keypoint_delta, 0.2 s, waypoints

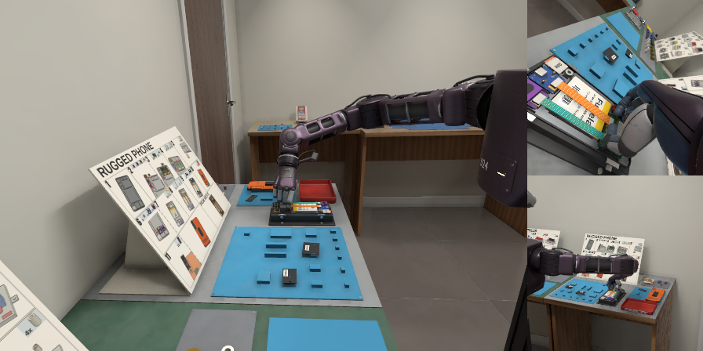R 59 381 822, -5 100 -2, -17 -2 -99, 6, tips 14 26 91, 15 53 92, 5 36 61, -8 34 55, -18 33 49. Base. Camera 411, -1 32 95, 100 4 0

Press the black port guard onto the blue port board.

R503496499505500511496499492t500493501i499507499m500500501r500500501l501500500 B500500500
